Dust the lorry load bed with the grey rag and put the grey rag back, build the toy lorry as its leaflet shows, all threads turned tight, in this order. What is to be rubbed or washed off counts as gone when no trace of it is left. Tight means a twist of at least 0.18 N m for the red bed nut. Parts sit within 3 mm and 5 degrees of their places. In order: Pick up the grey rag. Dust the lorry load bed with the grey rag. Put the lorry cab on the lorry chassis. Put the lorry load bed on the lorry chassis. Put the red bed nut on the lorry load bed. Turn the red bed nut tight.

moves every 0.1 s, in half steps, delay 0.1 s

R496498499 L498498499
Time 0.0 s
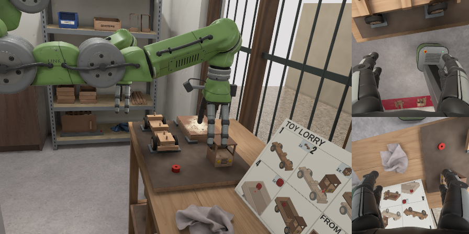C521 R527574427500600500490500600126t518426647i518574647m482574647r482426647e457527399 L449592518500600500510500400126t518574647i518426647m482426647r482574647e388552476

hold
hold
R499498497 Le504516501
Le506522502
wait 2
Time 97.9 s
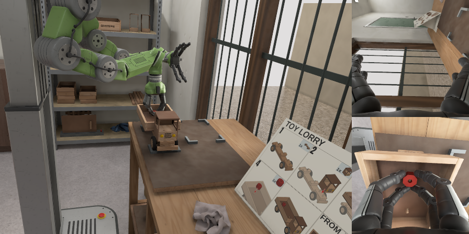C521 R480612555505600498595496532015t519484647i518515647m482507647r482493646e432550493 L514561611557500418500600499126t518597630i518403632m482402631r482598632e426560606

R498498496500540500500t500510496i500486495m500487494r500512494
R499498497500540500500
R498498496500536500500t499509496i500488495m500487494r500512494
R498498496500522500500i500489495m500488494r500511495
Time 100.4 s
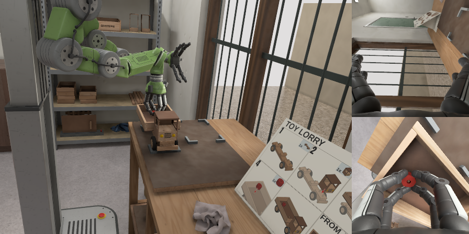C521 R480611555501600494586496449010t520486645i518512645m482511645r482490645e434547495 L514561611557500418500600499126t518597630i518403632m482402631r482598632e426559606

R497454498t498495501i500505501e502502504
R499442497t499498500i500503500m500503500r500496500e504502505 Le502498501
R500428496501500498500t500494500i500506500m500508500r500494500e504494505
R504416493501500494500t500489500i500511500m500513500r500490500e502486504
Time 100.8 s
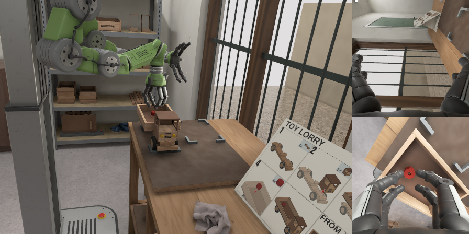C521 R480600555502600494586495449024t518480647i518520647m482518647r482479647e434546496 L514561611557500418500600499126t518597630i518403632m482402631r482598632e426559606

R509414489503500488500t500485500i500516500m500517500r500485500e497494498 Le502496501
R512418484505500480500t500487500i500514500m500515500r500486500
R509436485504500479500
R506454487502500485500
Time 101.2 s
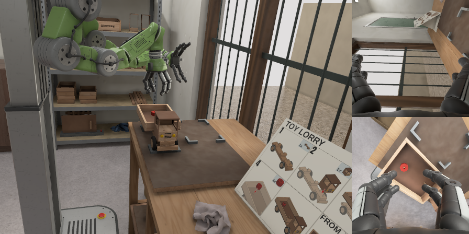C521 R482583553513599498585488449055t518464647i518535647m482535647r482465647e432545494 L514561611557500418500600499126t518597630i518403632m482402631r482598632e426559606

R505476491500500493500
R503492495499500497500
hold
hold
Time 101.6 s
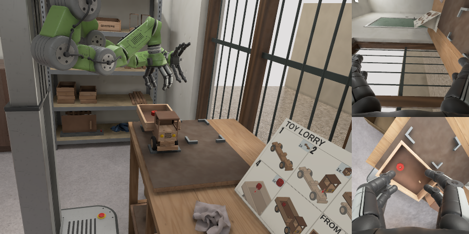C521 R484579552518598498584483449059t518462647i518538647m482538647r482462647e431544493 L514561611557500418500600499126t518597630i518403632m482402631r482598632e426559606

hold
hold
R497500498
Re503516502 Le501508498
hold
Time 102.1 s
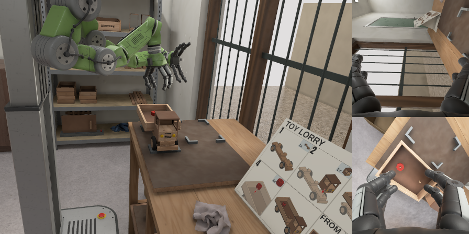C521 R483579552518598498584483449059t518462647i518538647m482538647r482462647e431544493 L514561611557500418500600499126t518597630i518403632m482402631r482598632e426559606

R499500497
hold
hold
R498498496
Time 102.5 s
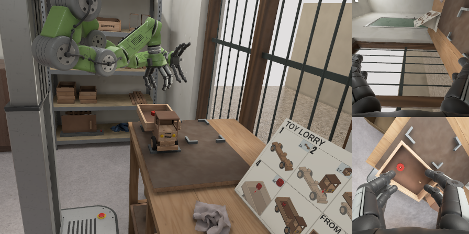C521 R483579552518598498584484449059t518462647i518538647m482538647r482462647e431545493 L514561611557500418500600499126t518597630i518403632m482402631r482598632e426560606

hold
hold
hold
hold
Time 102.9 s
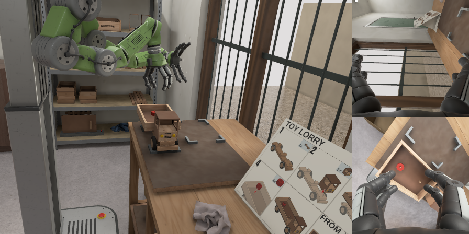C521 R483579552518598498584483449059t518462647i518538647m482538647r482462647e431545493 L514561611557500418500600499126t518597630i518403632m482402631r482598632e426560606

hold
hold
hold
hold
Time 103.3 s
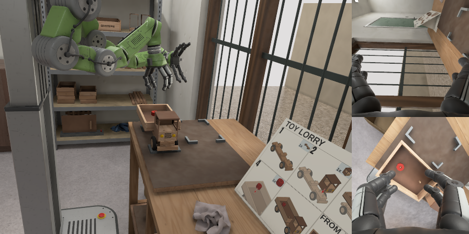C521 R483579552518598498584483449059t518462647i518538647m482538647r482462647e431545493 L514561611557500418500600499126t518597630i518403632m482402631r482598632e426560606

done
